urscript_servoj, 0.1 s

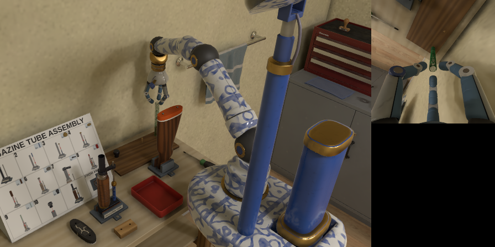R joints 12 52 -2 58 1 70 -15, 650 -138 199, 0 0 -100, 100 3 0, 29, tips 0 -23 146, 19 11 146, -19 11 146. Torso joints 569. Base. Camera -488 926 1095, 56 -62 -54, -71 -70 7
servoj([0.2140, 0.9085, -0.0286, 1.0127, 0.0201, 1.2156, -0.2694])
rq_move(203)
set_thumb([0.000, -0.023, 0.146])
set_index([0.019, 0.011, 0.146])
set_middle([-0.019, 0.011, 0.146])
set_torso([0.569])
set_base([0.000, 0.000, 0.0000])

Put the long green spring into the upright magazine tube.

servoj([0.2142, 0.9191, -0.0281, 1.0290, 0.0204, 1.1875, -0.2693])
rq_move(202)
set_thumb([0.000, -0.022, 0.146])
set_index([0.020, 0.011, 0.146])
set_middle([-0.020, 0.011, 0.146])
set_base([0.000, 0.000, 0.0003])
